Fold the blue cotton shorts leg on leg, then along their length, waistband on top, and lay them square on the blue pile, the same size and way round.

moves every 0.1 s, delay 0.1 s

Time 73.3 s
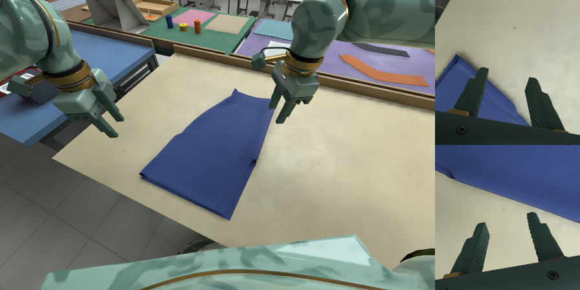C557 R544576323499600499487501599047e609519292 L433576312500600498490502600046e379539268 E494557

L500499499501500500500
hold
hold
L500500500
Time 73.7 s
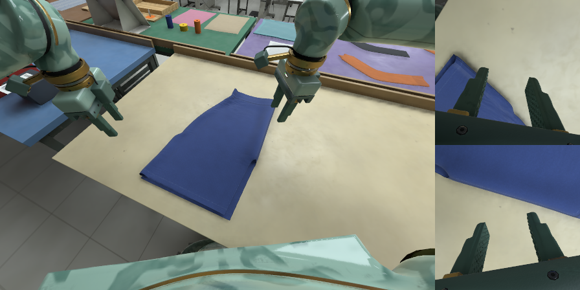C557 R545576324499600500489500599047e610519292 L433576312500600499490501599046e379539268 E494557

hold
R500499499
R499499499 L500500500
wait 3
B500502497
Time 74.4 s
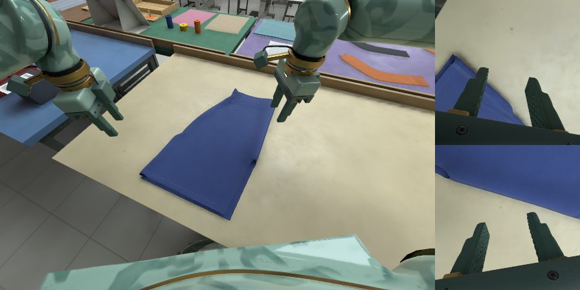C557 R544576324499600500489500599047e610519292 L433576312500600499490501599046e379539268 E494557

B502506486
R500499499 B504512472
B505519458
L500500500 B506524447
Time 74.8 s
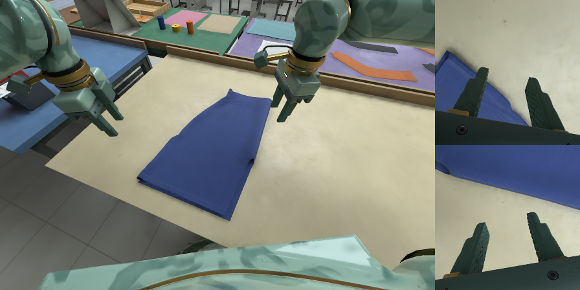C557 R544576324499600500489500599047e609519294 L433576312500600499490501599046e379539266 E494557

B508527438
B509529433
B510531430
B510531429
